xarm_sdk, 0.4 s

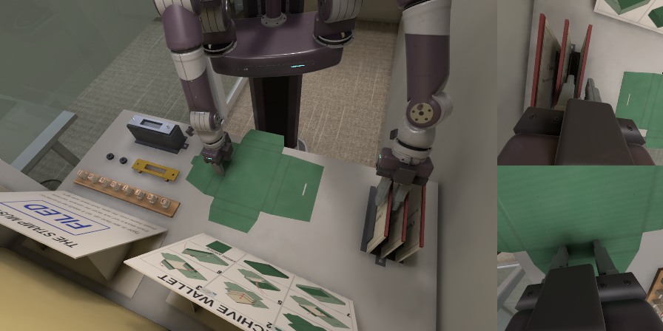R 408 -178 14, 1 4 -100, 95 -31 0, 50. L 601 249 133, 42 -15 -90, -33 -94 0, 24. Base. Camera 873 -5 722, -54 -11 -83, -3 99 -11
right.set_servo_cartesian([407.6, -178.3, 14.1, -179.8, -2.4, 72.0])
right.set_gripper_position(452)
left.set_servo_cartesian([600.6, 248.7, 133.4, -180.0, -26.5, -19.4])
left.set_gripper_position(218)
base.move(0.0, 0.0, 0.0)

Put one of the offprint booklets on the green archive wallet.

right.set_servo_cartesian([406.0, -166.4, 11.3, -179.2, -2.8, 72.1])
right.set_gripper_position(450)
left.set_servo_cartesian([601.9, 249.0, 133.3, -180.0, -26.4, -19.4])
base.move(0.0, 0.1, 0.0)
